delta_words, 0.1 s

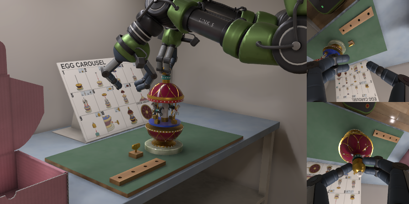R 44 164 1126, -15 99 -3, -31 -8 -95, 20, tips 0 -19 129, 12 18 130, -12 18 130. L -61 181 950, -9 94 33, -97 0 -26, 35, tips 0 27 129, 12 -26 131, -12 -25 130. Base. Camera 422, 1 22 98, 100 -3 0

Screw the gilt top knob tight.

R near 1 tipnear 1 ccw 28 open 5t500497500i500503500m500503500 L right 0 open 1t500500500i500500500m500500500 B500500500
